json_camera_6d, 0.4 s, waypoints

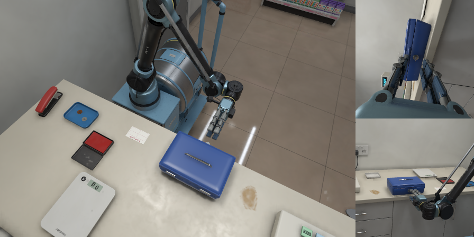R 153 54 943, -46 74 -49, 2 56 83, 40. Camera 1753, 2 -55 -84
{"arm": {"position": [0.153, 0.054, 0.943], "rotation": [-0.886, -0.372, 0.278, 0.024, 0.561, 0.828], "gripper": 0.040}}

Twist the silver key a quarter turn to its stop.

{"arm": {"position": [0.163, 0.040, 0.950], "rotation": [-0.885, -0.375, 0.277, 0.022, 0.560, 0.828], "gripper": 0.040}}
